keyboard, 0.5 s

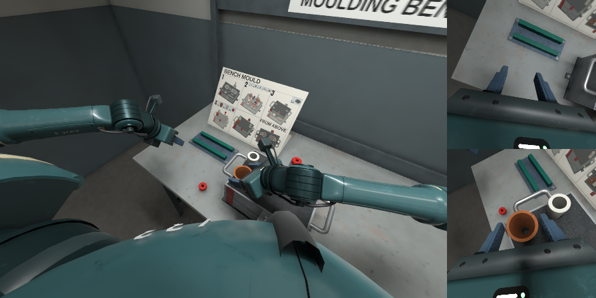R 59 417 273, -44 70 56, 78 -1 62, 73. L -179 403 408, 22 85 48, 90 2 -44, 54. Base. Camera 581, 0 74 67, 100 0 0

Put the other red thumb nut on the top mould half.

R> d51 r44 s7 k1 e7 L> d67 f77 s81 k4 e26 j3
